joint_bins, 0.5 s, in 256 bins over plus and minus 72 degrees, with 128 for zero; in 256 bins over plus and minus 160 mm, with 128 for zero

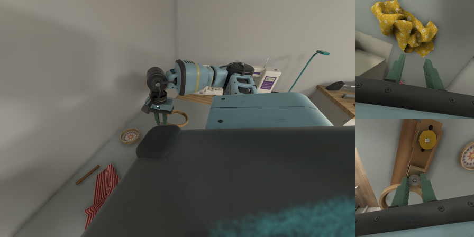R joints 96 95 -72 128 -87 92 -65, 322 -444 227, 1 -1 -100, 99 15 0, 23. L joints 136 59 -118 126 97 -77 -17, 391 267 217, 1 0 -100, 99 16 0, 38. Torso joints 456. Base. Head -70 40. Camera 112 -80 601, 26 -72 -65, -94 -34 0

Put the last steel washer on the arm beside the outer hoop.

126 128 126 128 126 125 128 24 128 128 128 128 128 128 128 89 128 128 128 128 128 128
